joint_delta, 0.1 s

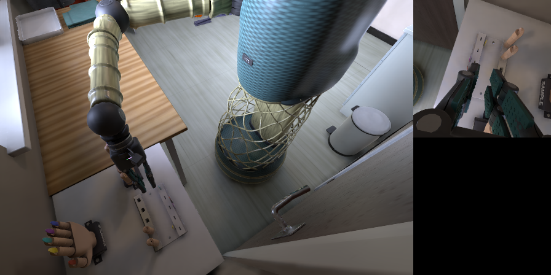R joints 89 20 89 94 -83 -61 -16, 741 196 164, 2 48 -88, 100 -3 0, 20. Torso joints 591. Base. Camera 672 472 759, -26 -45 -86, -85 53 -2

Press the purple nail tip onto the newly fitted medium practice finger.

R476466482494456528542496 T510 B500500500
